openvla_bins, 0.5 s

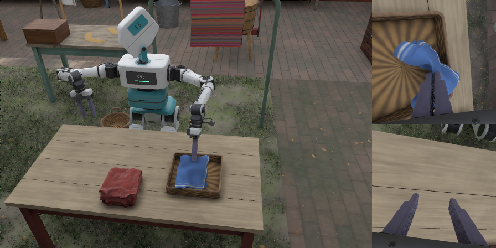R -611 -61 1990, 16 85 49, 97 -5 -22, 60. L 44 180 1673, -5 99 15, -14 14 -98, 3. Base. Camera 2106, -3 -80 -60

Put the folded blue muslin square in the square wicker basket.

128 128 128 128 128 128 119 132 133 158 152 129 125 0 128 128 128
